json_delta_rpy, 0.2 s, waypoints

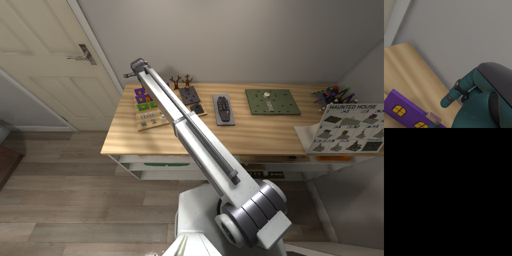R 813 500 131, 0 1 -100, 96 30 0, 7, tips 22 27 123, 21 69 123, 6 29 74, -8 26 70, -17 29 63. Base. Head 0 57. Camera 24 173 799, 54 0 -84, 0 -100 0

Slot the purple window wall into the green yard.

{"arm": {"position": {"x": 2.6, "y": -0.8, "z": -15.3}, "rotation": {"roll": -0.6, "pitch": -0.5, "yaw": 0.0}, "thumb": {"thumb_x": 0.0, "thumb_y": -0.1, "thumb_z": 0.0}, "index": {"index_x": 0.0, "index_y": -0.2, "index_z": 0.0}, "middle": {"middle_x": 0.0, "middle_y": 0.0, "middle_z": -0.1}, "ring": {"ring_x": -0.3, "ring_y": -0.5, "ring_z": -1.8}, "little": {"little_x": 0.8, "little_y": 0.8, "little_z": 1.3}}, "base": {"forward": 0.0, "left": 0.1, "turn_left": 0.0}}
